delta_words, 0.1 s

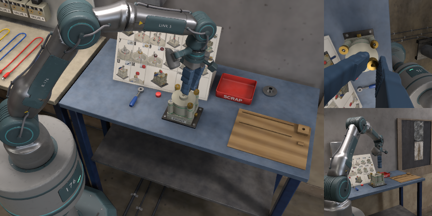R 79 882 875, -16 98 -15, -70 -22 -68, 19. Base. Camera 1055, -1 75 67, 100 1 0

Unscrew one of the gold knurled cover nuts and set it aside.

R right 36 down 15 near 1 cw 27 close 19 B500500500
